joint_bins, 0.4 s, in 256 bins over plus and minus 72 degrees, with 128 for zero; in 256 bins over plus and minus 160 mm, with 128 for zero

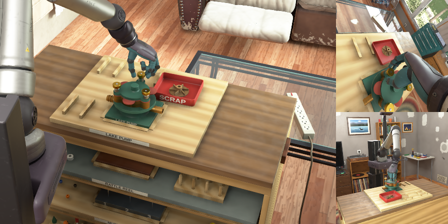R joints -5 41 -36 95 0 28 49, 563 -245 133, -5 10 -99, 37 -92 -11, 30, tips 14 25 124, 24 69 126, 7 70 125, -10 40 66, -21 39 59. Torso joints 786. Camera -941 -431 1107, 80 5 -60, 9 -100 3

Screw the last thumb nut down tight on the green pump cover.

187 122 190 129 138 118 42 79 128 128 128 128 128 128 128 128 128 128 128 128 128 128 128 128
